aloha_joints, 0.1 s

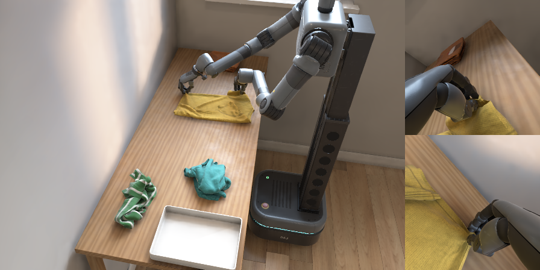R joints 38 19 -52 59 16 -45 43, 680 -103 22, 1 -6 -100, 98 18 0, 0, tips 16 45 120, 25 58 124, 6 59 124, -13 53 121. L joints 25 17 -73 95 25 -43 4, 376 -163 26, 3 -9 -100, -27 96 -9, 0, tips 16 -45 121, 25 -58 124, 6 -58 123, -13 -55 121. Torso joints 823. Base. Camera 265 1555 1208, 14 -73 -66, -98 -20 1
[0.436, 0.303, -1.278, 1.665, 0.442, -0.745, 0.071, 0.00, 0.016, -0.045, 0.121, 0.025, -0.058, 0.124, 0.006, -0.058, 0.123, -0.013, -0.055, 0.121, 0.661, 0.338, -0.911, 1.037, 0.274, -0.777, 0.744, 0.00, 0.016, 0.045, 0.120, 0.025, 0.058, 0.124, 0.006, 0.059, 0.124, -0.013, 0.053, 0.121, 0.823, 0.000, 0.000, 0.000]

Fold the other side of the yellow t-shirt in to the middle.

[0.384, 0.377, -1.255, 1.744, 0.440, -0.619, 0.040, 0.00, 0.022, -0.069, 0.107, 0.023, -0.040, 0.116, 0.006, -0.049, 0.119, -0.013, -0.054, 0.121, 0.679, 0.328, -0.934, 1.050, 0.211, -0.857, 0.763, 0.00, 0.021, 0.070, 0.107, 0.023, 0.039, 0.116, 0.006, 0.049, 0.120, -0.013, 0.053, 0.121, 0.823, 0.000, 0.000, 0.000]
